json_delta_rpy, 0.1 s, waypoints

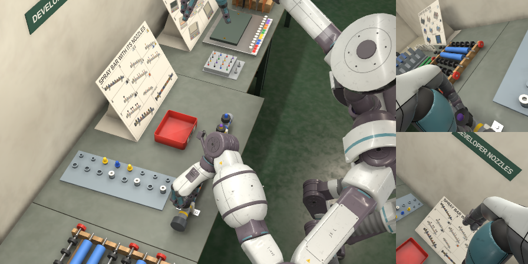R 681 -194 501, 0 0 -100, 100 0 0, 119, tips 21 -14 152, 30 130 154, 6 130 155. L 688 279 98, 1 0 -100, -71 -70 -1, 15, tips 20 -33 152, 23 -81 155, 9 -56 79. Base. Camera 605 1161 1398, 4 -68 -73, -99 -10 4

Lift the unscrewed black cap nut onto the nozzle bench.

{"right": {"position": {"x": 0.7, "y": -0.7, "z": -0.3}, "rotation": {"roll": 0.1, "pitch": 0.0, "yaw": 0.0}, "thumb": {"thumb_x": 0.0, "thumb_y": 0.1, "thumb_z": 0.0}, "index": {"index_x": 0.0, "index_y": -0.1, "index_z": 0.0}}, "left": {"position": {"x": 0.1, "y": -1.9, "z": 0.8}, "rotation": {"roll": -0.6, "pitch": 0.3, "yaw": 2.8}, "grip": 0.01, "thumb": {"thumb_x": 3.5, "thumb_y": -12.1, "thumb_z": -2.7}, "index": {"index_x": 2.2, "index_y": 14.3, "index_z": -3.9}, "middle": {"middle_x": 0.0, "middle_y": 0.0, "middle_z": 0.2}}, "base": {"forward": 0.3, "left": 0.1, "turn_left": 0.0}}
